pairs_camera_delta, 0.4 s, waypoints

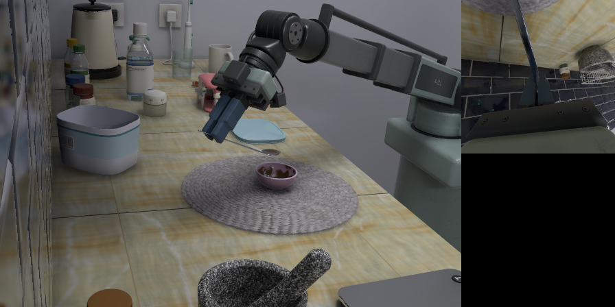R -26 -36 941, -50 82 -27, 78 29 -55, 8. Camera 1397, 6 -93 -37

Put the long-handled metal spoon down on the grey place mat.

position x=-44 y=+68 z=+42 rotation rx=+16.0 ry=+16.2 rz=-11.3 grip=-8
